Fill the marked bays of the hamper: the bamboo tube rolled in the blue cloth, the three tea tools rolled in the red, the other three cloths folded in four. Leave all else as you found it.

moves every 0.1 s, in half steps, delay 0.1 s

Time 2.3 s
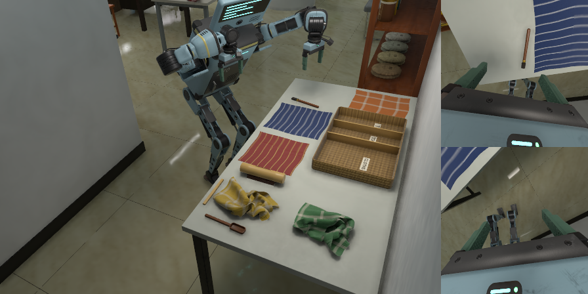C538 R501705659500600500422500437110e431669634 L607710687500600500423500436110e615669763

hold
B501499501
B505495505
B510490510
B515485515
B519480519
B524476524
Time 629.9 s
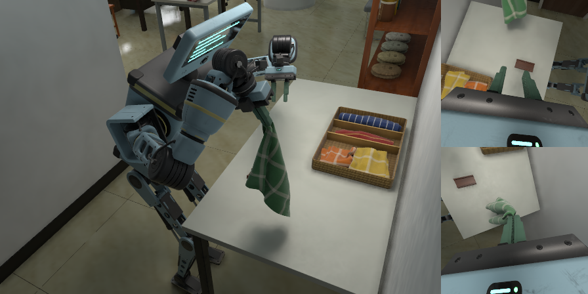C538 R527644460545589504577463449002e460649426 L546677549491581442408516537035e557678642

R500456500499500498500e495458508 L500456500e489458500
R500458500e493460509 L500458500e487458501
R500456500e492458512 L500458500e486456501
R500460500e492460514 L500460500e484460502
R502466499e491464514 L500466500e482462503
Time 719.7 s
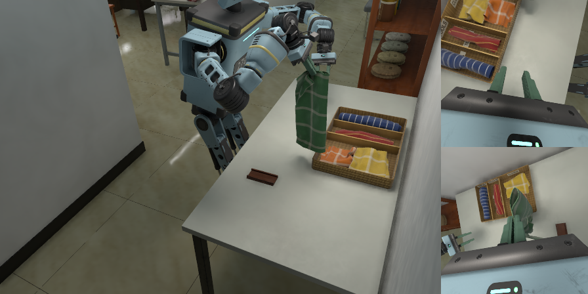C538 R579655553553585494456521413002e501653518 L610709642489581442408514536034e604659751

R525498488
R525498488497498499500
R525498488497498499500
R527498487
R529498487498498501500
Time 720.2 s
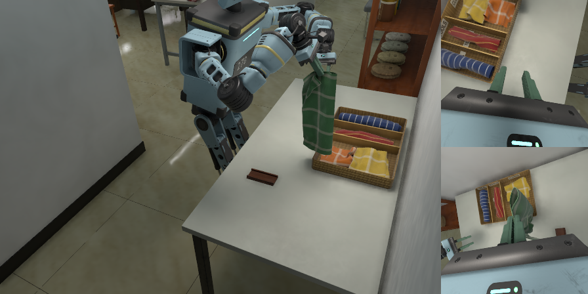C538 R586655550553585493457520412002e505652519 L610709642489581442408514536034e604659751

R533498485
R535498484497498499500
R537498484497498499500
R538498481
R541498480498498501500
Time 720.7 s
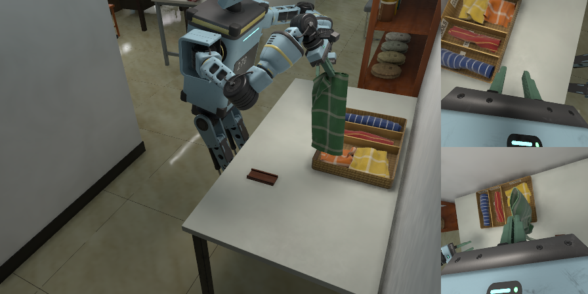C538 R595654546552585493459518411002e510651521 L610709642489581442408514536034e604659751

R543498479
R545498478497498499500
R545500478
R544502476496498500500
R546502476
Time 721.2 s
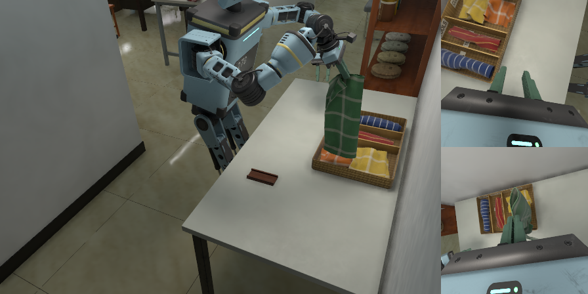C538 R607655540552585492461516410002e517650525 L610709642489581442408514536034e604659751

R547502477
R545502478498498501500
R543504477
R541506478497498499500e522486517
R541508478e522486517
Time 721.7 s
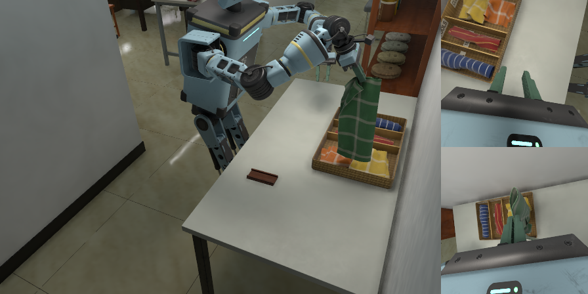C538 R619656534551585492462514409002e525647530 L610709642489581442408514536034e604659751

R539506478497498499500
R536512482
R532510483497498499500
R530514484
R527516485497498499500
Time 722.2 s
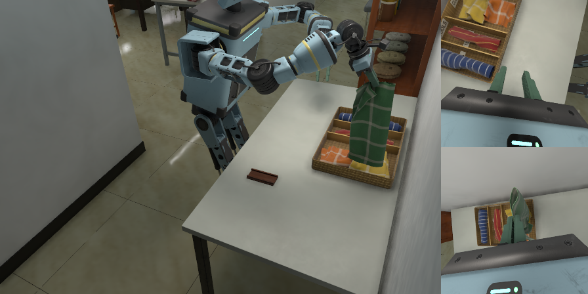C538 R629659529552585492464513408002e531645536 L610709642489581442408514536034e604659751

R522518485
R517518489498498501500
R513522490496498501500
R509524495
R506524498
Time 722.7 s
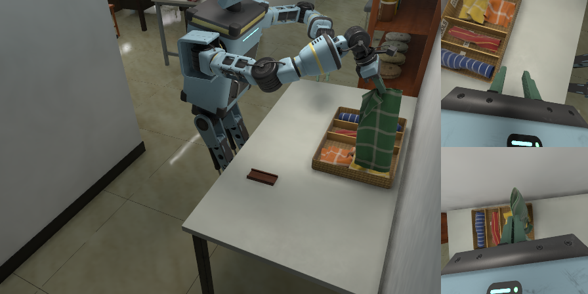C538 R633665526551585491465511407002e534646538 L610709642489581442408514536034e604659751

R504514499
hold
hold
hold
hold
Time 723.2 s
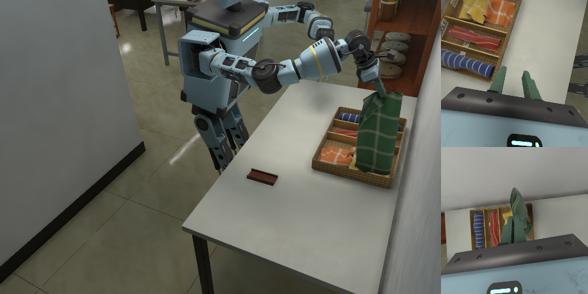C538 R633666526551585491465511407002e534647538 L610709642489581442408514536034e604659751

hold
hold
hold
hold
hold
R493490494
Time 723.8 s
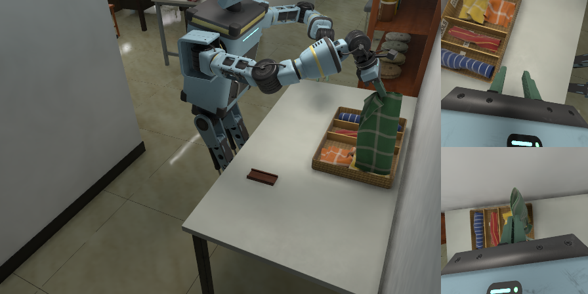C538 R633666526551585491465511407002e534647538 L610709642489581442408514536034e604659751

R487482488
R486484486
R487496490
R490502491
R490504491
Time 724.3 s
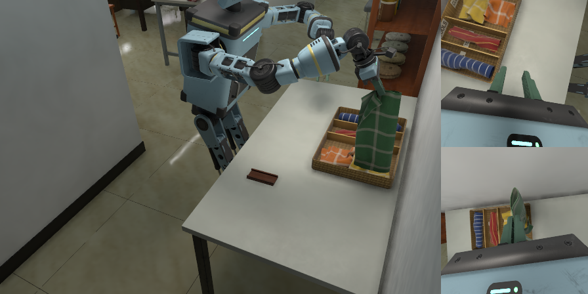C538 R630664523552585490465511407002e531646536 L610709642489581442408514536034e604659751

R493504494
R497506497
R500508500
R503510501
R506512510498500501500
